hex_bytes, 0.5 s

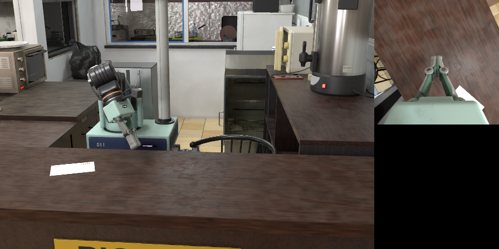R -159 420 1165, 43 82 -39, -54 -11 -83, 0. Base. Camera 784, 0 30 95, 100 1 0

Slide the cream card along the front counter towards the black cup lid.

382B6E66A72D8DCA73FEE800800800
